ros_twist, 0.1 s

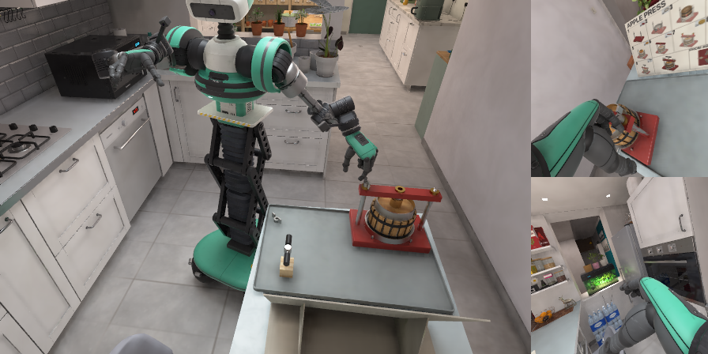R 470 15 515, 58 68 -43, 81 -49 32, 96, tips 15 -12 123, 21 106 124, 4 106 125, -13 107 122, -28 104 102. L 213 609 222, 0 3 -100, -39 -92 -3, 38, tips 14 1 125, 17 -61 124, 7 -43 69, -10 -40 62, -21 -40 56. Base. Camera 1086 733 826, -71 -37 -59, -46 89 0

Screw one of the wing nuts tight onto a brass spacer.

right_twist: {linear: {x: 0.000, y: 0.000, z: 0.000}, angular: {x: 0.00, y: 0.00, z: 0.00}}
right_gripper: {position: 0.096}
right_thumb: {thumb_x: 0.000, thumb_y: 0.000, thumb_z: 0.000}
right_index: {index_x: 0.000, index_y: 0.000, index_z: 0.000}
right_middle: {middle_x: 0.000, middle_y: 0.000, middle_z: 0.000}
right_ring: {ring_x: 0.000, ring_y: 0.000, ring_z: 0.000}
right_little: {little_x: 0.000, little_y: 0.000, little_z: 0.000}
left_twist: {linear: {x: 0.020, y: 0.048, z: 0.067}, angular: {x: -0.01, y: 0.02, z: 0.09}}
left_gripper: {position: 0.035}
left_thumb: {thumb_x: 0.002, thumb_y: -0.031, thumb_z: 0.001}
left_index: {index_x: 0.000, index_y: 0.000, index_z: 0.000}
left_middle: {middle_x: 0.000, middle_y: 0.000, middle_z: 0.000}
left_ring: {ring_x: 0.000, ring_y: 0.000, ring_z: 0.000}
left_little: {little_x: 0.000, little_y: 0.000, little_z: 0.000}
cmd_vel: {linear: {x: 0.000, y: 0.000}, angular: {z: 0.00}}
